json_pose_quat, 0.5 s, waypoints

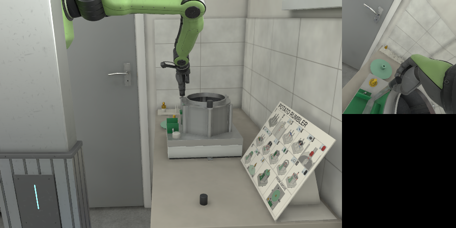R 429 -473 1025, 13 -7 -99, 99 -5 14, 19, tips 15 28 125, 24 62 125, 7 62 125, -10 43 55. Base. Camera -1036 -475 1360, 95 4 -30, 3 -100 -2
{"arm": {"position": [0.429, -0.473, 1.025], "rotation": [0.071, 0.723, 0.687, 0.025], "gripper": 0.019, "thumb": [0.015, 0.028, 0.125], "index": [0.024, 0.062, 0.125], "middle": [0.007, 0.062, 0.125], "ring": [-0.010, 0.043, 0.055]}, "base": [0.000, 0.000, 0.000]}

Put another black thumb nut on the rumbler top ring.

{"arm": {"position": [0.430, -0.473, 1.018], "gripper": 0.004, "thumb": [0.018, 0.052, 0.117], "index": [0.022, 0.050, 0.121], "middle": [0.006, 0.052, 0.121], "ring": [-0.010, 0.042, 0.056]}}
